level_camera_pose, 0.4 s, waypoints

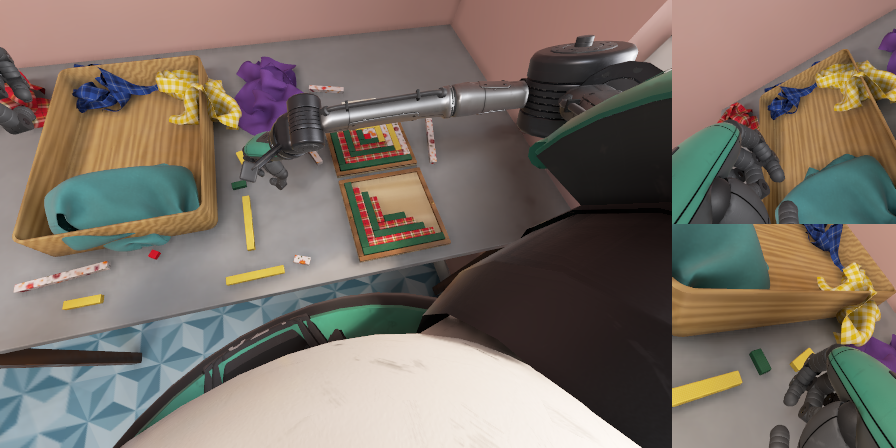R -124 500 341, 0 100 -7, -79 4 61, 10, tips 18 29 106, 18 64 108, 7 44 74, -10 41 66, -21 39 60. L -339 246 252, 0 100 0, 47 0 -88, 9, tips 18 -30 107, 18 -64 108, 6 -43 74, -10 -40 66, -22 -39 59. Base. Head -27 61. Camera 549, 3 90 43, 100 -3 0
R469625335500600493421504561010t500500500i500500500m500500500r500500500l500500500 L415561313500600500547500412009t500500500i500500500m500500500r500500500l500500500 B500500500 E500500

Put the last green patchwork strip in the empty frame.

R453631339500600497466503594010m500500499r500500499l499500499 L415562313500600500547500412009t500501500
